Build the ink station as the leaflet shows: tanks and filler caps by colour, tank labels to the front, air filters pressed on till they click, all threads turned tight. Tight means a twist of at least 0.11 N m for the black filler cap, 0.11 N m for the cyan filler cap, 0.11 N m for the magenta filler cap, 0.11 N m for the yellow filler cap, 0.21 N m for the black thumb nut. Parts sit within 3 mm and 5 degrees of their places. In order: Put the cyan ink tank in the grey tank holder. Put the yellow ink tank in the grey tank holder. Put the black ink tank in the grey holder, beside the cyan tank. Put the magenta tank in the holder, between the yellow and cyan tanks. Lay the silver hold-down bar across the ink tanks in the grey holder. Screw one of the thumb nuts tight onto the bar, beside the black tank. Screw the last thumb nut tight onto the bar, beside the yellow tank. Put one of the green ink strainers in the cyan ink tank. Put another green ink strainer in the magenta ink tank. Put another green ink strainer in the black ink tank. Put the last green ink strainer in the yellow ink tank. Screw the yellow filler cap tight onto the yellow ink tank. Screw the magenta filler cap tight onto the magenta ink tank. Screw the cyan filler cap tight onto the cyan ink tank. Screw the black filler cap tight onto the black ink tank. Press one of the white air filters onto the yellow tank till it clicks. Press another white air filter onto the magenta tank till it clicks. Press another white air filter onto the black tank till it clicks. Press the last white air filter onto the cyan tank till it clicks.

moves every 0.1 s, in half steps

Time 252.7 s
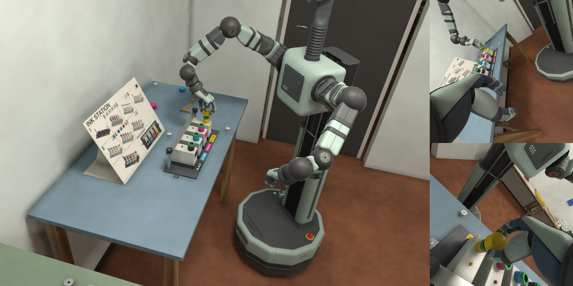C536 R501718616499600500594501465031t513517604i520561606m505561605r492536547e522629646 L566710480501600500543500410038t513486605i520435605m505435605r492466556e615632505

R501512504
R501520504
R501526504
R501524504
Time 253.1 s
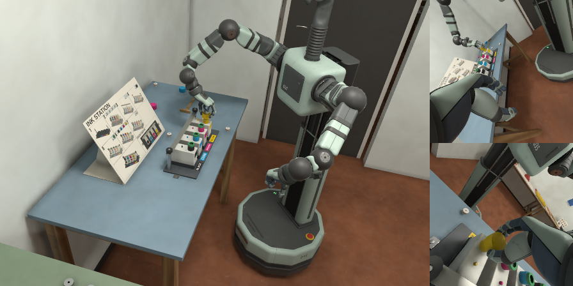C536 R501723616499600500594501465031t513517604i520561606m505561605r492536547e521631645 L566710480501600500543500410038t513486605i520435605m505435605r492466556e615632505

R501518504
R501512504
R501506504
hold
Ri499492498r500501499
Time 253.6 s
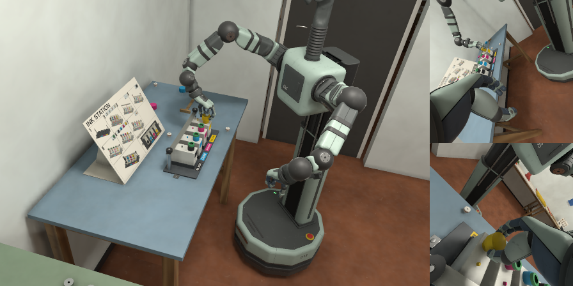C536 R501725616499600500594501465031t512517604i520561605m505561605r492536547e521633644 L566710480501600500543500410038t513486605i520435605m505435605r492466556e615632505

hold
hold
R501500504500522500500t502515497i499492498m500494499
R503500503500550500500t502516497i499491498
R503500503498576501500
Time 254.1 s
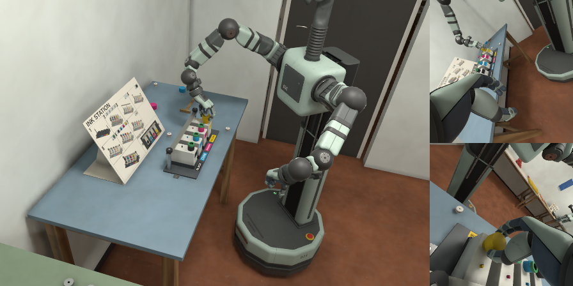C536 R501725616499600500582501442031t512517604i521560605m505561605r492536546e521631647 L566711480501600500543500410038t513486605i520435605m505435605r492466556e615632505

R503500503498596501500
R501500504500606500500
R501500504500608500500
R501500502500608500500t503514497i498493498
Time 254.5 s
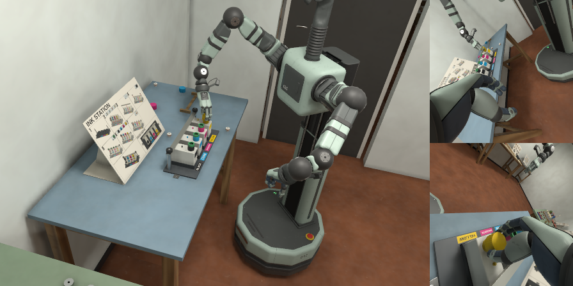C536 R501725617499600500515500401031t512517604i521560605m505561605r492536546e525621654 L566710480501600500543500410038t513486605i520435605m505435605r492466556e615632505

R501500502500608500500t503513498i498493499m500495499
R503500503500606500500t503512498
R503500503500606500500t503513498
R503500501500598500500e537478450
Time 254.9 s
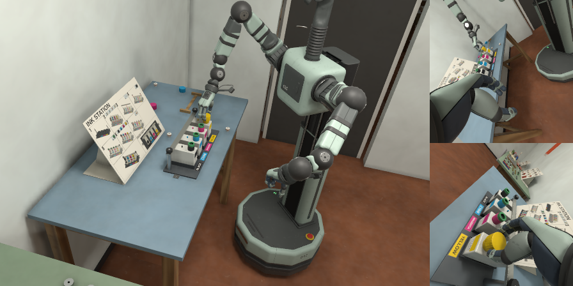C536 R501725617500600500439499421031t513517605i520561605m505561605r492536546e533613651 L566710480501600500543500410038t513486605i520435605m505435605r492466556e615632505

R503500501501586502500e528486460
R503500501501582502500t502511498i499493499e523494458
R503500501500582500500t502510498m500495498e520506450
R502500499500584500500t501508499i499494499m500496499e511516447
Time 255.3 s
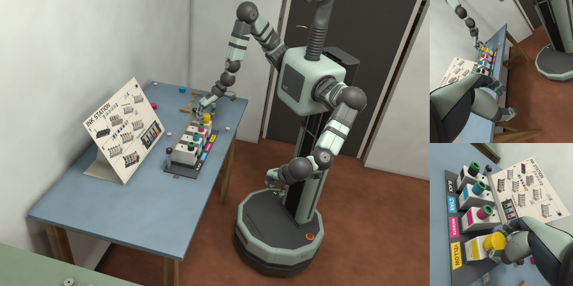C536 R501725616499600499404499472032t513517605i520561606m505561605r492536546e539611643 L566710480501600500543500410038t513486605i520435605m505435605r492466556e615632505

R502500499500592500500e508524440
R500500500502604499500t501509498
R500500500502608499500
R502500499500610500500
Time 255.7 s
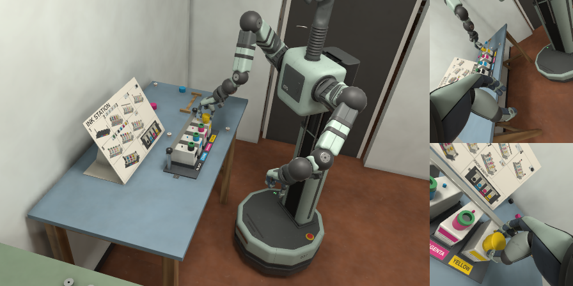C536 R501725616499600499412500548032t513517605i520561606m505561605r492536546e542616629 L566711480501600500543500410038t513486605i520435605m505435605r492466556e615632505

R503500501500608500500t502511498i499493499
R503500501500608500500t502513497i499492498m500494498
R503500501500608500500t502514497
R501500502500606500500t501511498i499493499m500495499
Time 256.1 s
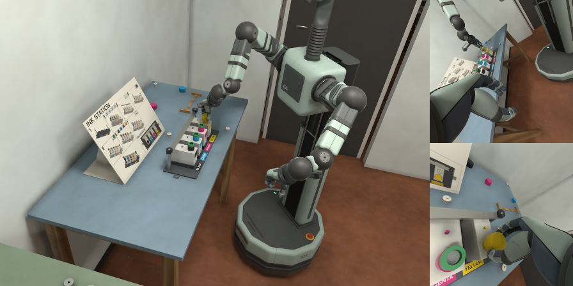C536 R501725616498600499476501597031t513517604i520561605m505561605r492536546e539625623 L566710480501600500543500410038t513486605i520435605m505435605r492466556e615631505

R503500501499590498500t501505500i500497500m500498500
R503500503499564498500t500499500i500501500m500501500
R501500504500536500500
Rt500499500i500501500m500501500
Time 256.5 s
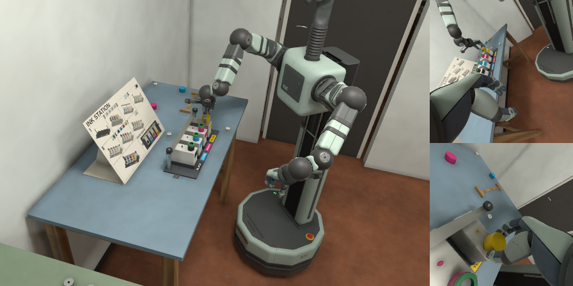C536 R501725616499600499518501598035t512515605i520562606m505562605r492536546e533632623 L566710480501600500543500410038t513486605i520435605m505435605r492466556e615631505

R503498503500484500500i500501500m500501500
R503498503500458500500t501498500i500503500m500503500
R501500504500432500500t501495500i499507500m500506500r500499502
R501500504500410500500t500494500i499507500m500507500r500498505
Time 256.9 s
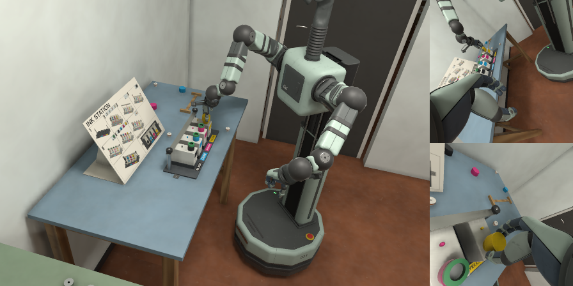C536 R501725616499600499479500598042t513512605i520567606m505566605r492536547e536628622 L566710480501600500543500410038t513486605i520435605m505435605r492466556e615631505

R501498504500398500500t500496500m500505500r500498506
R501498504500396500500m500502500r500498505
R501498504500398500500r500499504e513464525
R501500502498398501500r500500503
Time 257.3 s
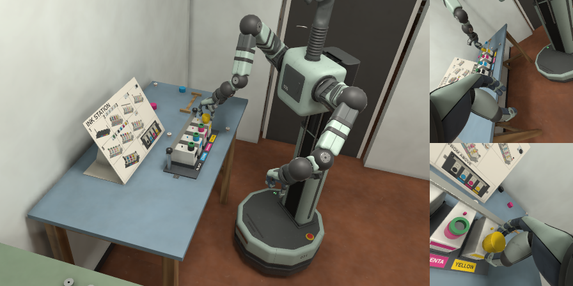C536 R501725616499600500416499554048t513509605i519570606m505570605r492534554e542619626 L566710480501600500543500410038t513486605i520435605m505435605r492466556e615632505

R501500502498398501500
R501498502500398500500
R501498504500406500500e474480569
R499500504498416501500e479482565
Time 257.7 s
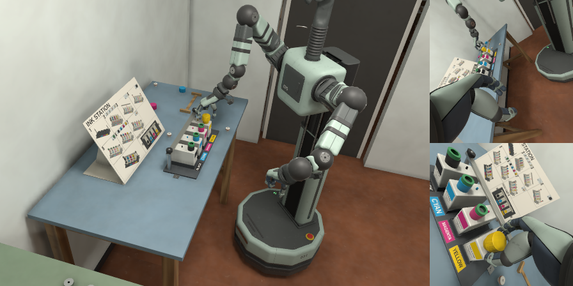C536 R501725616499600500400499491048t513509605i519570606m505570605r492534555e539613638 L566710480501600500543500410038t513486605i520435605m505435605r492466556e615632505

R499500503498422501500
R501498502500424500500e457504603
R499498503500422500500
R499498503499418498500
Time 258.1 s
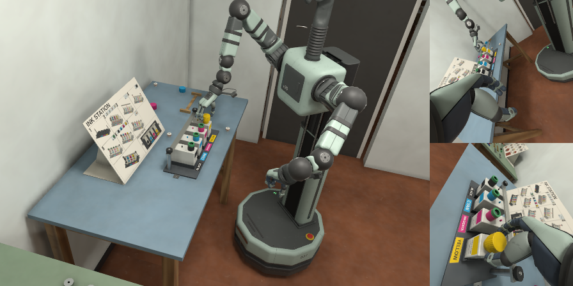C536 R501725616499600500428500431048t513509605i519570606m505570605r492534555e531613659 L566710480501600500543500410038t513486605i520435605m505435605r492466556e615632505

R499500503499410498500
R499500503498402501500
R501500502498396501500
R501498502500396500500
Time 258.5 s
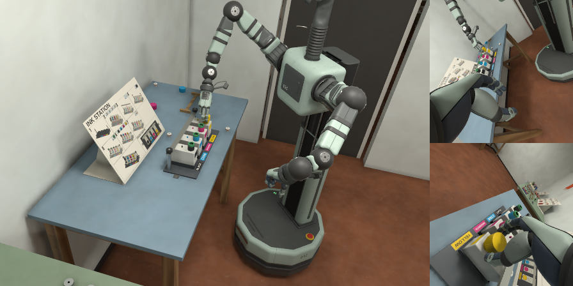C536 R501726617499600500494500400048t513509605i519570606m505570605r492534555e526619672 L566710481501600500543500410038t513486605i520435605m505435605r492466556e615632505

R501500502500396500500
R501500502500396500500t500502500i500498500m500497500
R503500503500396500500t500506500i500495500m500495500
R503498503500404500500t500505500i500491500m500495500
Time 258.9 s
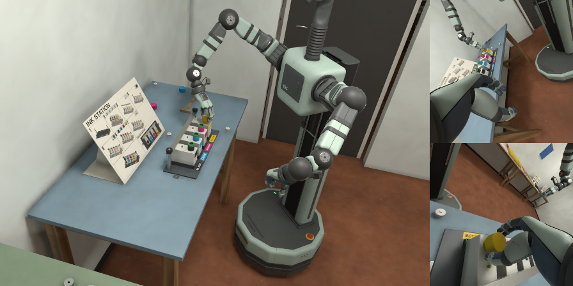C536 R500726617499600500567501426042t513512605i519567606m505566605r492534555e521625663 L566710480501600500543500410038t513486605i520435605m505435605r492466556e615632505

R503498503500426500500t500504500i500495500m500495500
R503500503500452500500t500504500i500495500m500495500
R503500503500476500500t500504500i500496500m500495500
Rt500504500
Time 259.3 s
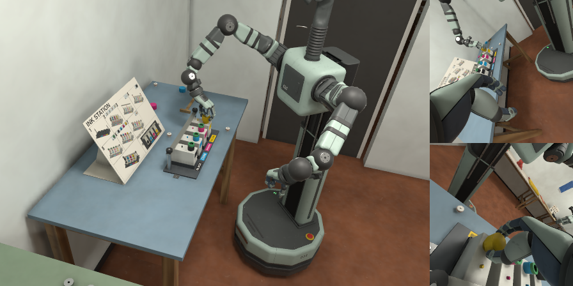C536 R501726616499600500587501450034t513515605i520561606m505561606r492534555e520629655 L566710480501600500543500410038t513486605i520435605m505435605r492466556e615632505

Rt500508499i500496499m500497499
Rt501518496i499491498m500492497r500500498
R501500502500510500500t501522494i499489497m500490496
R501500502500530500500t501519495i499491498m500492497r500500498
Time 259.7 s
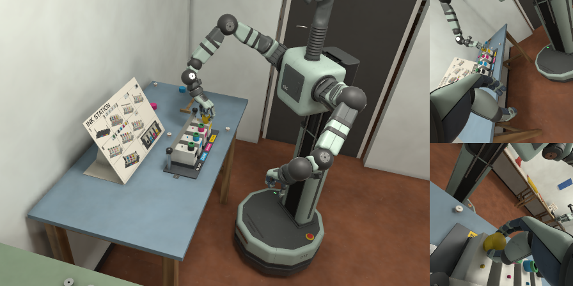C536 R501726616499600500583501445031t513517604i520560605m505561605r492534553e520629655 L566710480501600500543500410038t513486605i520435605m505435605r492466556e615632505

R501498504500552500500i499489497m500490497r500500498
R501500504500578500500t502517496i499490498m500491498r500500498
R501500504500598500500t502516497i499491498r500500498
R501498504500604500500t502515497m499492498r500500498
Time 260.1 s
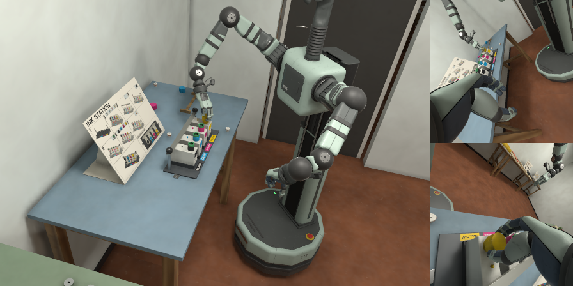C536 R501726617499600500535501406031t512516604i520560605m506560605r492534551e522624666 L566710480501600500543500410038t513486605i520435605m505435605r492466556e615632505

R501500504500604500500t502514497i499492498r500500498
R501500502500604500500t502513498i499493499m500493498r500500498
R501500502500602500500t502512498i499494499m500494498r500501498
R501500502500600500500r500501498
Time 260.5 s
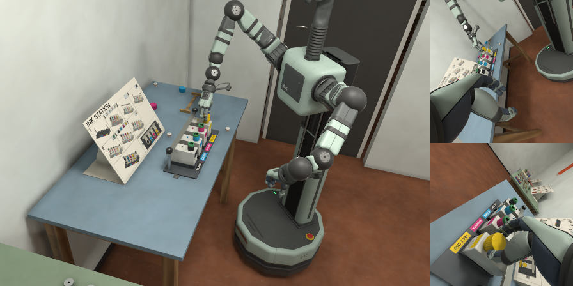C536 R501726617500600500467500406031t512516605i520560605m505560605r492534549e527618671 L566710480501600500543500410038t513486605i520435605m505435605r492466556e615632505

R503500501501598502500t503511498m500495499e519478448
R503500501501588502500r500501499
R503500503500580500500r500501499
R503500501500578500500t502511498e534490390
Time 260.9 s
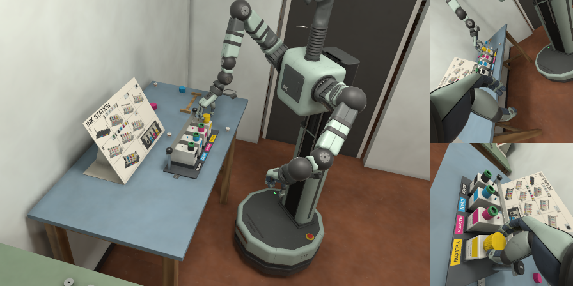C536 R501725617500600499411499454032t514516605i520560606m505561605r492536547e532613656 L566710480501600500543500410038t513486605i520435605m505435605r492466556e615632505

R503502501500578500500t501511498m500494498e520506410
R503500501500576500500e508520429
R503500501502586499500e515524424
R503500501502598499500e513530425
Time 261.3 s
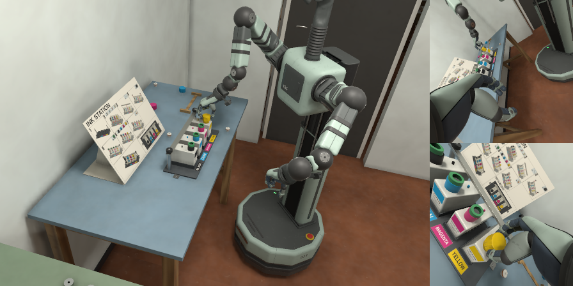C536 R501725616499600499401500515032t513516605i520560606m505560605r492536547e536615639 L565710480501600500543500410038t513486605i520435605m505435605r492466556e615632505

R502500499502604499500t502512498
R502500499500606500500i499493499
R503500501500606500500
R503500501500604500500t501512498
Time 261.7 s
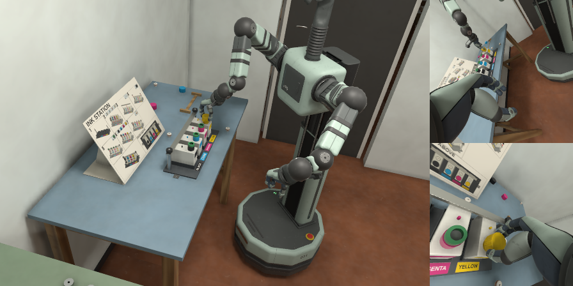C536 R501726616499600499442500582032t514516605i520560606m505561605r492536547e537622628 L566711480501600500543500410038t513486605i520435605m505435605r492466556e615631505

R501500502500604500500
R501500504500602500500t501510499i499494499m500495499
R503500503499586498500t501504500i500498500m500498500
R503500503499562498500t501500500i500501500m500501500
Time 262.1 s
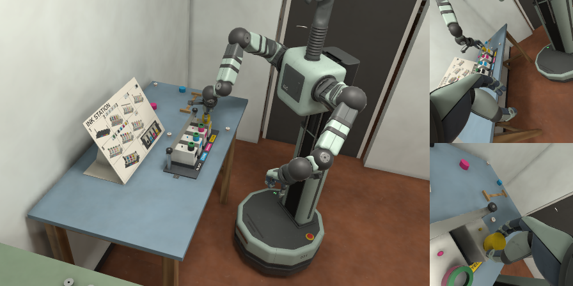C536 R501726616499600499509501600033t513516605i520561606m506561606r492536547e532632624 L566710480501600500543500410038t513486605i520435605m505435605r492466556e615631505

R503500503500534500500
Rt500499500i500501500m500501500
R501498502500484500500i500501500m500501500
R501498502500458500500t500498500i500503500m500502500
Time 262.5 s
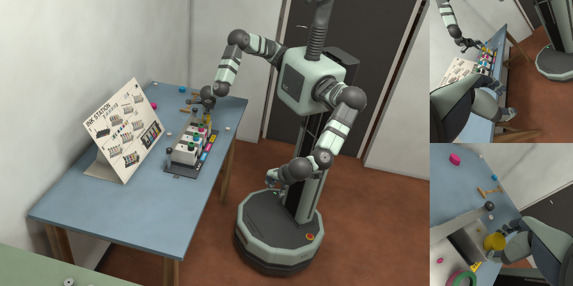C536 R501726616499600499509501600036t513514605i520562606m506563606r492536547e531634624 L566710480501600500543500410038t513486605i520435605m505435605r492466556e615631505

R501498504500432500500t500494500i500507500m500506500r500499502
R501500504500408500500i500508500m500507500r500499504
R501500504500398500500i499505500r500498505
R503498503500396500500t499499500r500499505
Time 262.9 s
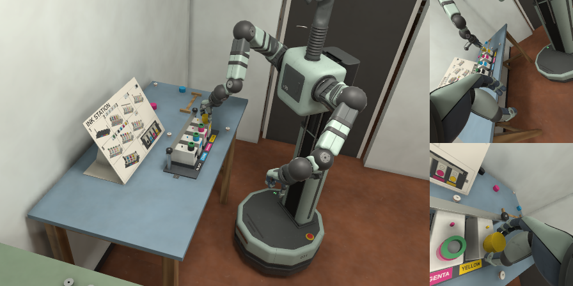C536 R501726616499600500443500582048t513509605i520570606m506569606r492534551e536625625 L566710480501600500543500410038t513486605i520435605m505435605r492466556e615631505

R501498504500396500500r500499504
R501500504498398501500r500500503
R501500502497398499500
R499498503500396500500r500500501
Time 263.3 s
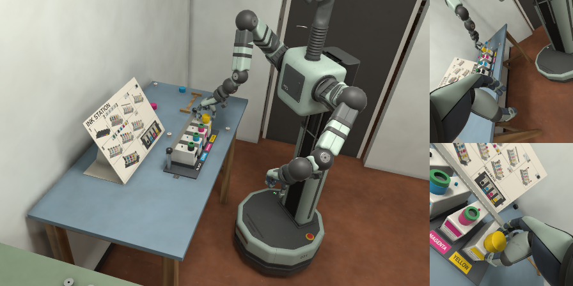C536 R501726616500600500401500517048t513509605i520570606m506570606r492534555e538617633 L566710480501600500543500410038t513486605i520435605m505435605r492466556e615631505

R499498504498404501500e479480576
R501500504498412501500e489480568
R501498502500418500500e486488567
R500498500500420500500e470500588
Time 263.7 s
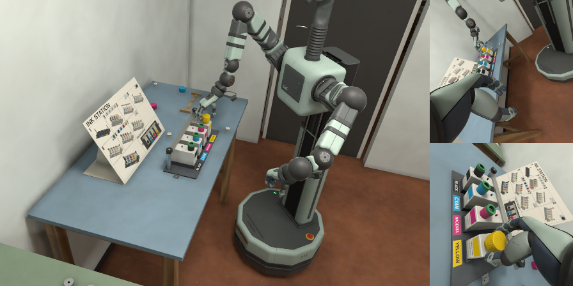C536 R501726616499600501412500452048t513509605i520570606m506570606r492534555e535612649 L566710480501600500543500410038t513486605i520435605m505435605r492466556e615632505

R498498501498424501500
R497500503497420499500
R499500504499408498500
R501500504500400500500
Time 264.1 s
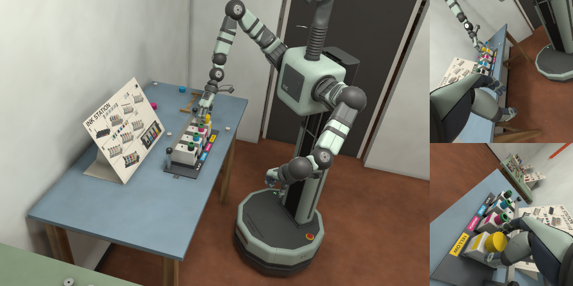C536 R501726617500600500459500409048t513509605i520570606m506570606r492534555e527616669 L566710481501600500543500410038t513486605i520435605m505435605r492466556e615632505

R501498502498398501500
R500498500498396501500
R499500503500396500500
R501500502500394500500
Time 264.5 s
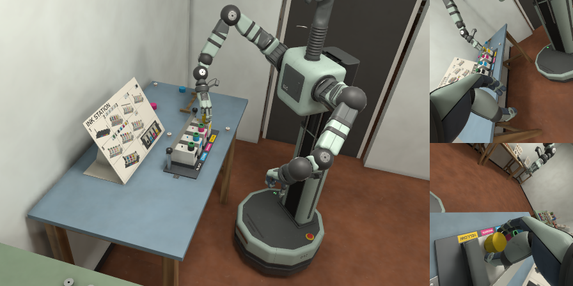C536 R501726617499600500527500404048t513509605i520570606m506570606r492534555e523623669 L566710480501600500543500410038t513486605i520435605m505435605r492466556e615632505

R503500501500394500500
R503500503500396500500t500502500m500496500
R503498503500396500500t500505500i500496500m500495500
R503498503500406500500t500509500i500492500m500495500
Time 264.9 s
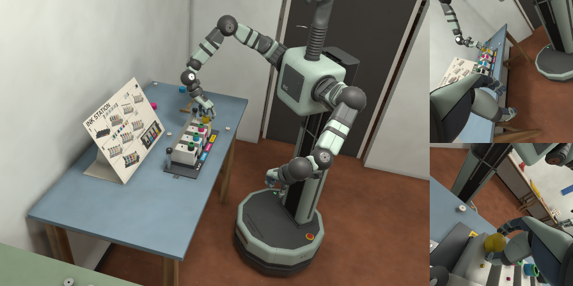C536 R500726617499600499592501461043t513512605i520568606m506566606r492534555e520630654 L566710480501600500543500410038t513486605i520435605m505435605r492466556e615632505

R503500501502428499500t500504500i500490500m500494500
R501500502502454499500t500504499i500495499m500494499
R501498504500480500500t500503499i500496499m500498499
Rt501514497i500493498m500496498r500500499
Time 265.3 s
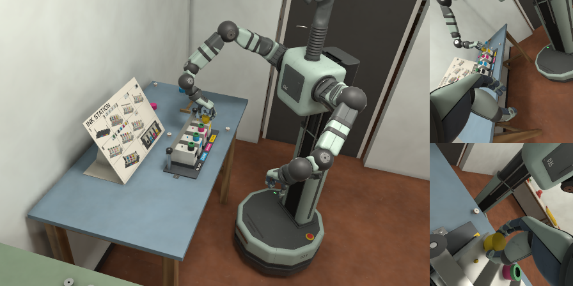C536 R501726616499600500599501490034t513515604i520561605m505562605r492534555e520633645 L566710480501600500543500410038t513486605i520435605m505435605r492466556e615632505

Rt501524494i499488497m499492497r500500497
Rt502527492i499486497m499489497
hold
R503500501500516500500i498486497m500489497r500500498
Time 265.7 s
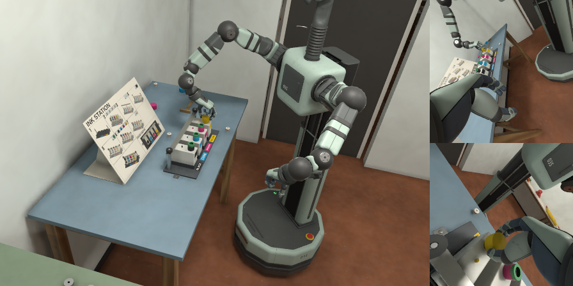C536 R501726616499600500599501488030t513518604i520561605m505561605r492534552e520633645 L566710480501600500543500410038t513486605i520435605m505435605r492466556e615632505

R503500503500538500500t501523494r500500498
R502500506500564500500t501519495i498488497m500491497r500500498
R501500504500588500500t501516496i499490498m500493498r500500498
R501500504498602501500t502512498i499492499m501495499r500500498
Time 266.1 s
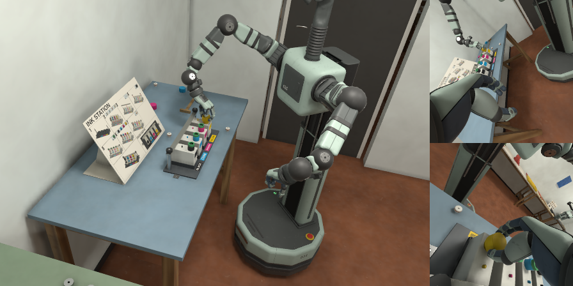C536 R501726617499600500584501445031t512518604i520560605m505561605r492534550e520629655 L566710480501600500543500410038t513486605i520435605m505435605r492466556e615632505

R501500504498604501500t502509498i499494499m501496499r500501498
R501500502500602500500t502508499m500497500r500501498
R501500502500602500500i499495499m500497499
R501500502500602500500t502510498i499494499m500496499r500501499e520476542
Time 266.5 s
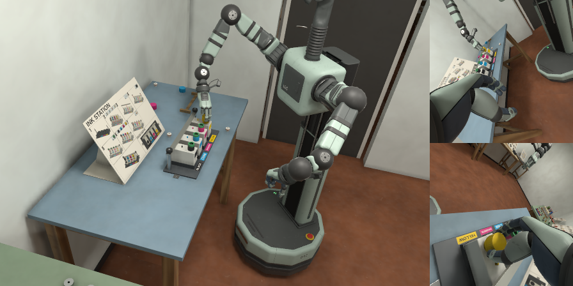C536 R501726617499600500510500400032t512516605i520561606m505562605r492535548e523622669 L566710480501600500543500410038t513486605i520435605m505435605r492466556e615632505

R501500504500602500500t502512498m500495499
R501500504500604500500t502513498i499493499m500495499r500501499
R501500502501604502500t502514497i499492498
R501500502501594502500t502513497m500494498e512482447
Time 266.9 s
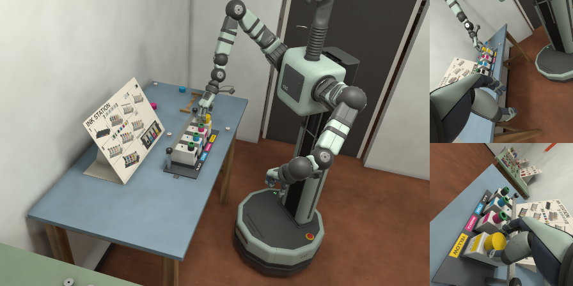C536 R501726617500600500444500417032t512517604i520561606m505562605r492536547e528616668 L566710481501600500543500410038t513486605i520435605m505435605r492466556e615632505

R500500500501582502500t502512497i499492498e503496456
R501500502500576500500t502512498e505500438
R501500502500574500500t502514497i499492498e517498407
R501500502500576500500t502517496i499490498m500493498e513508408
